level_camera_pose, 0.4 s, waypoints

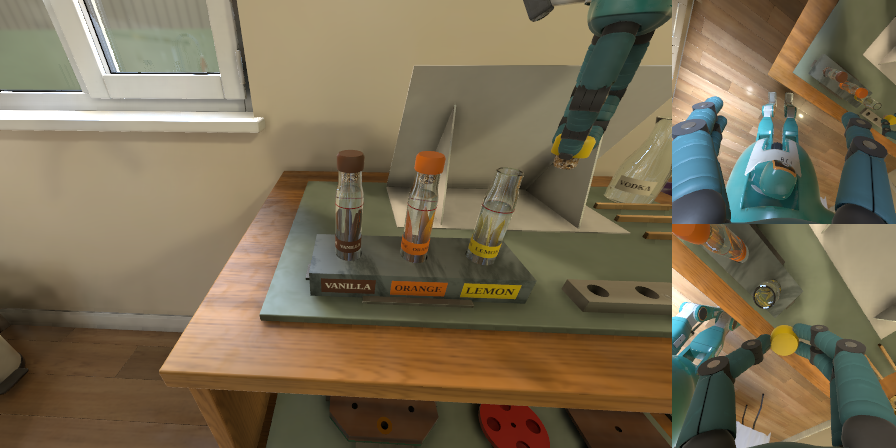R 243 66 279, 1 100 0, 69 0 73, 21, tips 0 -21 145, 12 17 146, -12 18 146. L -131 -147 215, 0 100 0, 89 0 45, 126, tips 0 75 145, 12 -74 147, -12 -74 147. Base. Head -27 31. Camera 281, 0 52 86, 100 0 0
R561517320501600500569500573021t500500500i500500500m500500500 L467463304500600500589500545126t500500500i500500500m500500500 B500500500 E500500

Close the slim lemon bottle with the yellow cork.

R553512321501600500569500572006t500525488i500479492m500479491
